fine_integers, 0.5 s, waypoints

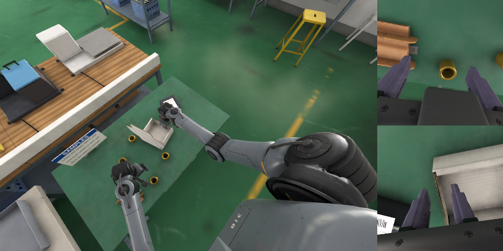R 588 -261 872, 11 3 -99, -25 97 0, 36. L 458 73 923, 0 0 -100, 0 -100 0, 94. Base. Head -48 65. Camera 201 -46 1743, 29 -32 -90, -75 -66 0
58752,-26142,87238,-3816,30024,266,3552,45845,7281,92289,-31415,0,-6,9400,0,0,0,-8444,11267

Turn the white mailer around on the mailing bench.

58882,-26108,86135,-3946,30008,275,0,45857,7293,92294,-31416,0,-1,9400,1,-1,0,-8444,11267
